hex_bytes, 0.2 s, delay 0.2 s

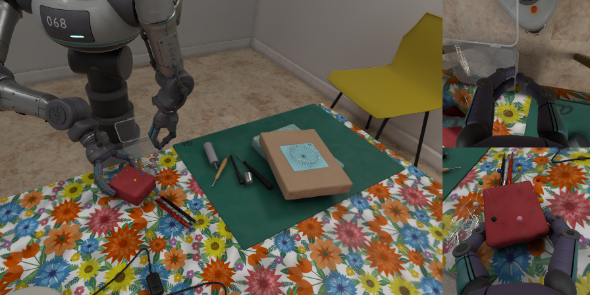R -160 455 422, 67 57 -48, -58 -1 -82, 59, tips 0 -36 96, 8 35 98, -8 34 97. L -110 471 561, -22 98 -1, 85 20 48, 0, tips 0 4 96, 8 -4 96, -8 -4 97. Camera 471, 5 64 76, 100 -7 0

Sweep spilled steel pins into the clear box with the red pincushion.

8008008008008008007798008008008008008008008008007F6804802800800800FFF800800800800800800800800800
